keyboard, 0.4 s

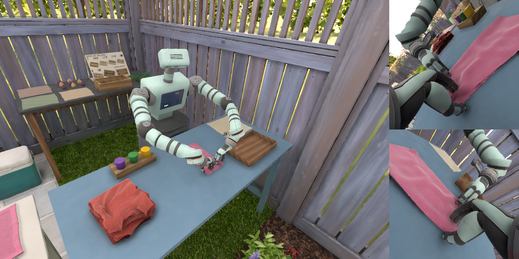R 103 761 793, 7 99 7, 75 -10 65, 31, tips 13 18 104, 18 61 105, 3 61 105. L 182 760 870, -7 99 -7, 73 10 68, 35, tips 12 -16 104, 18 -63 105, 3 -63 106. Base. Camera 775, 2 53 85, 100 -4 0

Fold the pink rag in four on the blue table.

R> d2 w1 x12 thumb 0 6 0 index 0 -6 0 middle 0 -8 0 L> a1 s2 x15 thumb 0 -8 0 index 0 8 0 middle 0 10 0
